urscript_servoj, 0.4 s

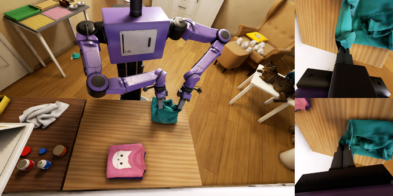R joints 75 5 77 106 -102 -104 58, 386 94 155, 44 4 -90, -89 16 -43, 6. L joints 69 78 84 133 -109 -61 -30, 419 220 157, 36 -22 -91, -85 31 -42, 3. Torso joints 808. Base. Camera 763 -174 883, -52 23 -82, 27 96 10
servoj([1.3130, 0.0845, 1.3507, 1.8534, -1.7720, -1.8100, 1.0158]) # right
rq_move(239) # right
servoj([1.2106, 1.3541, 1.4645, 2.3170, -1.9058, -1.0705, -0.5185]) # left
rq_move(247) # left
set_torso([0.808])
set_base([0.000, 0.000, 0.0000])

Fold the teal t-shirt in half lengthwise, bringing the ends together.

servoj([1.3094, 0.1138, 1.3717, 1.8091, -1.7884, -1.7792, 0.9527]) # right
rq_move(243) # right
servoj([1.2004, 1.2755, 1.5093, 2.2206, -1.8544, -1.0638, -0.5770]) # left
rq_move(253) # left
set_base([-0.020, 0.000, 0.0179])
